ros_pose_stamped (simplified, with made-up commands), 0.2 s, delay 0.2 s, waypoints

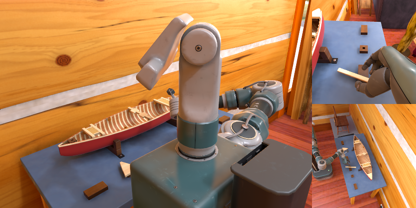R 487 -450 100, 54 -14 -83, -28 -96 -2, 17, tips 15 24 124, 15 70 125, 7 43 75, -10 40 66, -22 39 60. Base. Camera -201 312 650, 70 -60 -40, -66 -75 -3
pose: {position: {x: 0.4870, y: -0.4496, z: 0.0999}, orientation: {x: 0.946, y: -0.137, z: 0.292, w: 0.032}}
gripper: {position: 0.0172}
thumb: {thumb_x: 0.0152, thumb_y: 0.0243, thumb_z: 0.1242}
index: {index_x: 0.0149, index_y: 0.0695, index_z: 0.1251}
middle: {middle_x: 0.0066, middle_y: 0.0434, middle_z: 0.0746}
ring: {ring_x: -0.0097, ring_y: 0.0402, ring_z: 0.0662}
little: {little_x: -0.0216, little_y: 0.0390, little_z: 0.0595}
base: {forward: 0.0000, left: 0.0000, turn_left: 0.000}

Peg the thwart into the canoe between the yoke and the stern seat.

pose: {position: {x: 0.4584, y: -0.4629, z: 0.0768}, orientation: {x: 0.944, y: -0.151, z: 0.290, w: 0.046}}
gripper: {position: 0.0170}
thumb: {thumb_x: 0.0154, thumb_y: 0.0240, thumb_z: 0.1243}
index: {index_x: 0.0147, index_y: 0.0697, index_z: 0.1251}
ring: {ring_x: -0.0097, ring_y: 0.0400, ring_z: 0.0668}
little: {little_x: -0.0205, little_y: 0.0391, little_z: 0.0595}
base: {forward: 0.0001, left: 0.0000, turn_left: 0.000}
